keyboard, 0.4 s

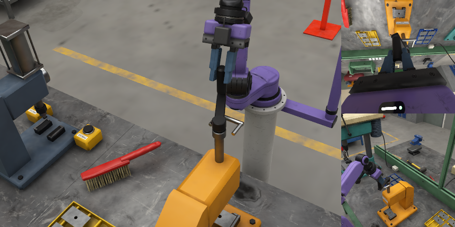R 67 567 751, -18 90 -40, 91 0 -41, 23. Camera 1051, -6 67 74, 100 9 0

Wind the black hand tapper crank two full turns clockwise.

> d64 s49 x23
